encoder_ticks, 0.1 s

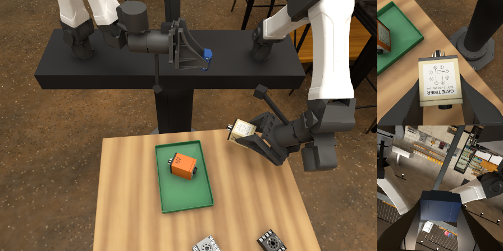R joints 56 4 153 -69 61 -16, 236 86 181, 10 100 2, -95 10 -28, 51. L joints -1 41 87 71 58 55, 398 185 76, -26 -54 -80, -89 46 -2, 49. Camera 787 13 658, -58 4 -81, 3 100 3
2683,2098,3794,1264,2745,1868,51,2035,2516,3036,2854,2703,2676,49

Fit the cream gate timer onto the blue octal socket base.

2683,2098,3794,1264,2745,1868,41,1978,2398,3174,2825,2666,2656,39
